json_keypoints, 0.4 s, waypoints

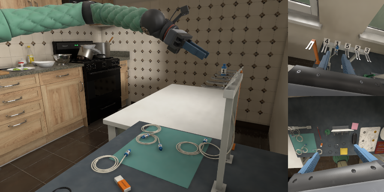R 884 -43 526, 0 0 -100, 0 -100 0, 110. L 939 436 361, 85 -16 -50, -18 -98 0, 37. Camera 975 -211 407, -33 90 -28, 94 34 -1
{"right": {"points": [884.5, -42.3, 646.2, 884.3, 22.4, 526.0, 884.4, -107.6, 526.4]}, "left": {"points": [836.9, 454.5, 420.5, 934.0, 407.7, 360.7, 944.2, 463.5, 360.6]}}

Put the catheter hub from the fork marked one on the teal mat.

{"right": {"points": [885.0, -42.6, 645.6, 884.9, 22.2, 525.6, 884.9, -107.8, 525.7]}, "left": {"points": [893.7, 439.3, 380.3, 991.7, 393.2, 321.3, 1001.5, 449.0, 321.3]}}
